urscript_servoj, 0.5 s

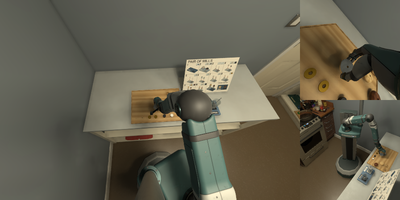R joints -74 57 105 -19 0, 199 544 56, 0 0 -100, 27 96 0, 48, tips 15 13 125, 24 75 125, 6 77 125. Torso joints 772. Base. Head 62 62. Camera -30 230 885, 22 42 -88, 88 -47 0
servoj([-1.2931, 0.9895, 1.8409, -0.3328, 0.0011])
rq_move(128)
set_thumb([0.015, 0.013, 0.125])
set_index([0.024, 0.075, 0.125])
set_middle([0.006, 0.077, 0.125])
set_torso([0.772])
set_base([0.000, 0.000, 0.0000])
set_head([1.0828, 1.0809])

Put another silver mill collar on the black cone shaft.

servoj([-1.0993, 0.8216, 1.9562, -0.2834, 0.0026])
rq_move(167)
set_thumb([0.016, 0.027, 0.123])
set_index([0.023, 0.066, 0.124])
set_middle([0.006, 0.072, 0.124])
set_base([0.000, 0.000, -0.0002])
